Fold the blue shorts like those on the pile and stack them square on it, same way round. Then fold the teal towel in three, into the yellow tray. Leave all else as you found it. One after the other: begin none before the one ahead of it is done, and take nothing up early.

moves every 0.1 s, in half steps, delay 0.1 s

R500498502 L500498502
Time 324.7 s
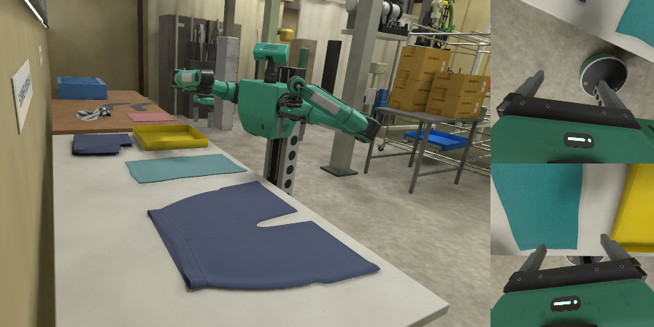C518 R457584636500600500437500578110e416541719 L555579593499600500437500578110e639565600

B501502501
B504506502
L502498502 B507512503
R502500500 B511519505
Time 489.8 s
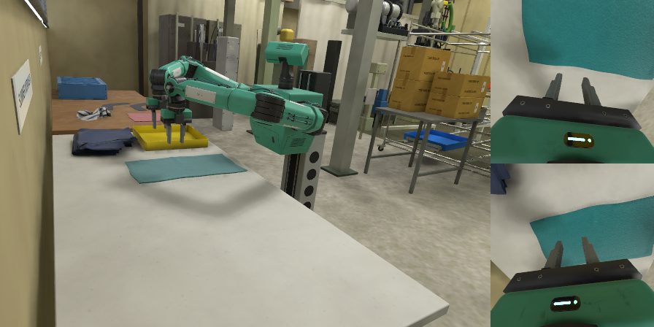C518 R413586611502600495588500548039e427523705 L439586564498600504588500547041e523539521

R481506489 L480506491
R475508485 L475508487
R471510479 L469510482
R467516474 L463514480
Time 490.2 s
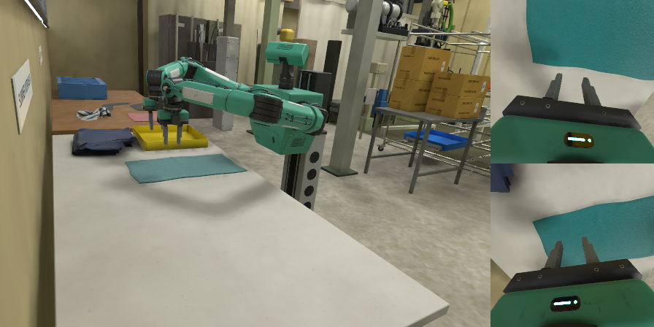C518 R408588608503600495588500548039e426525700 L434588562498600505588500547041e520540523

R463522472502500502500 L461520480498500500500
R459524472 L459524478
R463528474 L461528480e469514524
R465530478 L465530480
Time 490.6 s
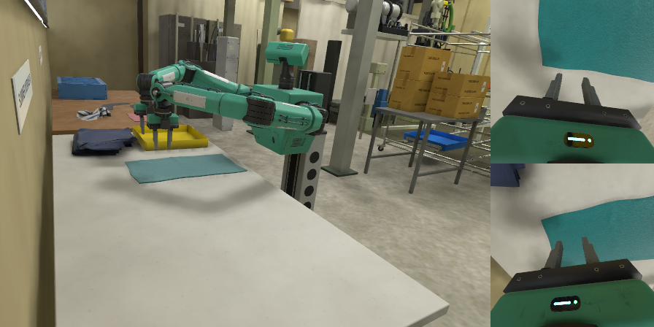C518 R400593601502600496588500548039e426530691 L425593557498600504588499547041e514544527

R467532480 L467528484
R469534480500502502500 L471532485498500500500
R471538483 L473536487
R475540485 L475538487
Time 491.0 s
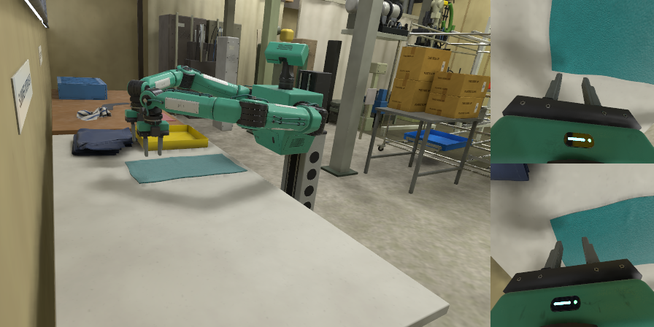C518 R392601597502600497588500547039e426536684 L418600553499600504588499547041e509548531

R477542487 L479544489
R479548489 L483548489
R484548493 L488546493
R492546496e503526476 L494542496e488520509
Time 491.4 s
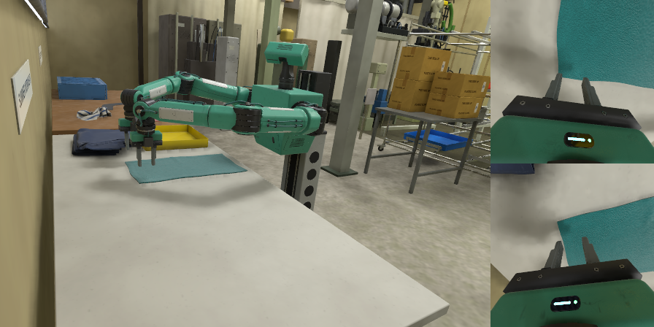C518 R387611594502600497588500547039e426544679 L413610550499600503588499547041e505554534

R498538500e501520480 L500536500
R500528502e500520490 L502528502
R502520502 L502520502
R502512502 L502512502
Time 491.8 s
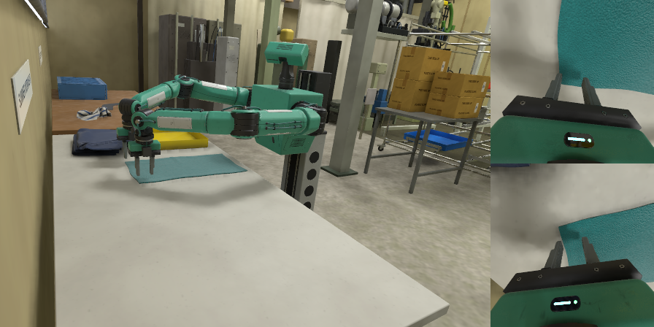C518 R386619593502600497588500547039e426546678 L412618550499600503588500547041e505556534

R502506500 L502506502
hold
hold
hold
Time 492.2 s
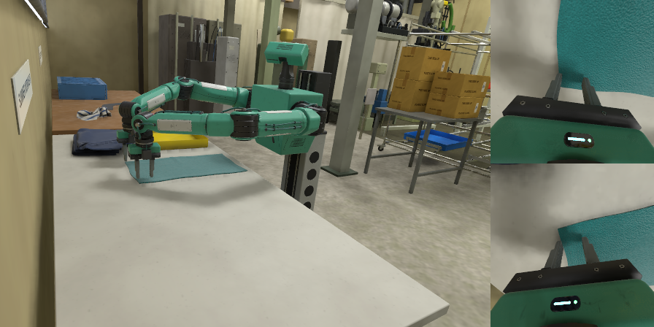C518 R386620593502600496588500547039e426547678 L412619550499600503588500547041e505557534

R502500502 L502500500
R504502502 L502504500
R504506502 L502506500
R502510502 L502508500
R502510504 L500510500
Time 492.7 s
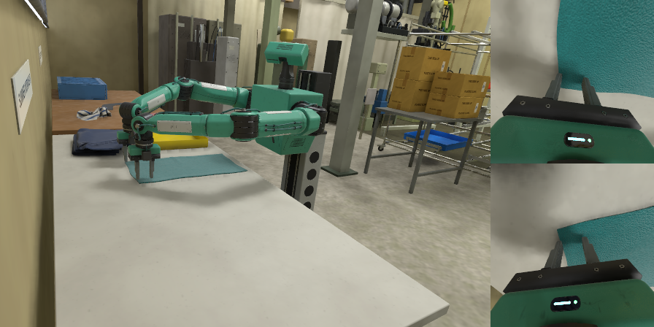C518 R386622594501600496588500547039e426548678 L412621550499600503588500547041e505558534

R504510504 L500510502
R504508502 L502506502
R504506502 L502506500
R502502502
